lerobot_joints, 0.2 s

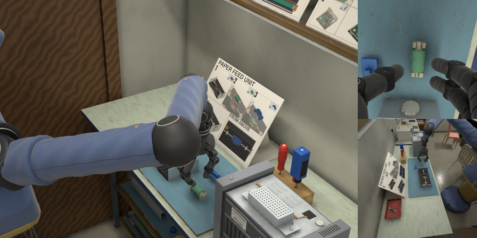R joints 132 54 -129 117 -76 19 -28, 658 -381 851, 0 1 -100, -100 8 0, 40, tips 0 -32 177, 15 30 178, -15 31 178. Torso joints 467. Camera -228 -1510 1971, 49 69 -53, 82 -58 0
{"j1.pos": 131.6, "j2.pos": 54.4, "j3.pos": -128.5, "j4.pos": 117.2, "j5.pos": -76.5, "j6.pos": 19.2, "j7.pos": -28.3, "grip.pos": 26, "thumb_x.pos": 0.0, "thumb_y.pos": -31.7, "thumb_z.pos": 176.8, "index_x.pos": 15.2, "index_y.pos": 30.2, "index_z.pos": 178.2, "middle_x.pos": -15.2, "middle_y.pos": 30.7, "middle_z.pos": 178.0, "t1.pos": 466.6}

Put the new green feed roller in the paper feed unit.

{"j1.pos": 131.0, "j2.pos": 54.4, "j3.pos": -128.7, "j4.pos": 117.5, "j5.pos": -76.3, "j6.pos": 18.4, "j7.pos": -28.2, "grip.pos": 26, "thumb_x.pos": 0.0, "thumb_y.pos": -31.8, "thumb_z.pos": 176.8, "index_x.pos": 15.2, "index_y.pos": 29.9, "index_z.pos": 178.1, "middle_x.pos": -15.2, "middle_y.pos": 31.4, "middle_z.pos": 178.5, "t1.pos": 466.7}
